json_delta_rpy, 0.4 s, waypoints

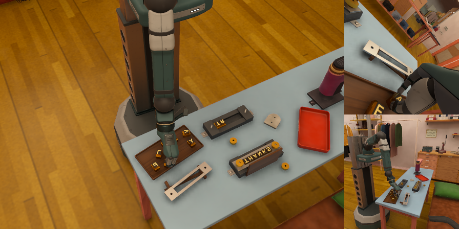R 569 -179 756, -2 -14 -99, 99 -16 0, 10, tips 15 29 124, 15 64 125, 6 43 73. Camera 1160 -403 1894, -55 22 -80, 39 92 -1

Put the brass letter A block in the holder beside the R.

{"arm": {"position": {"x": -0.7, "y": -0.9, "z": 0.4}, "rotation": {"roll": 8.1, "pitch": -1.4, "yaw": -12.1}, "grip": 0.08, "thumb": {"thumb_x": 0.1, "thumb_y": 1.3, "thumb_z": -0.2}, "index": {"index_x": 0.0, "index_y": -0.7, "index_z": -0.2}, "middle": {"middle_x": -0.1, "middle_y": -0.1, "middle_z": -0.2}}}
